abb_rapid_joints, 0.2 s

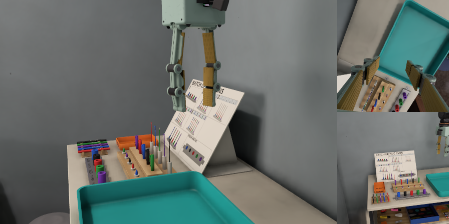R joints 73 30 104 -1 46 -91, 240 -703 1095, -1 -1 -100, -33 94 -1, 77. Torso joints 152. Camera -449 -431 1223, 94 -28 -21, -29 -96 -1
MoveAbsJ [72.9,29.5,103.9,-1.2,46.2,-91.3], vmax, fine, tool0;
g_MoveTo 76.9;
Set_torso [152.4];

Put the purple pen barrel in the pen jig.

MoveAbsJ [69.3,29.3,103.5,0.1,47.1,-95.6], vmax, fine, tool0;
g_MoveTo 37.0;
